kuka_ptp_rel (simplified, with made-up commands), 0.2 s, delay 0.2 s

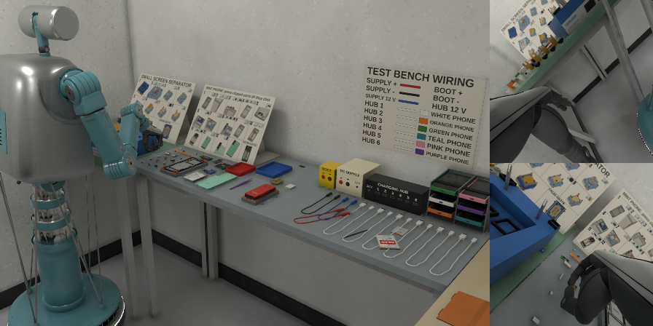R joints 18 13 -34 123 -5 -94 36, 435 -110 841, 0 0 -100, 100 0 0, 0, tips 17 35 106, 19 54 108, 7 44 65. L joints -66 -9 23 129 60 -29 -56, 80 305 720, 0 0 -100, -100 -1 0, 96, tips 15 12 123, 21 -106 124, 4 -106 125. Torso joints 295. Base. Camera -778 -1741 1543, 69 63 -36, 67 -74 -1

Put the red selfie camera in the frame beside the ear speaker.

R: PTP_REL {A1 1.06, A2 3.32, A3 4.87, A4 -2.62, A5 5.59, A6 2.99, A7 -2.94}
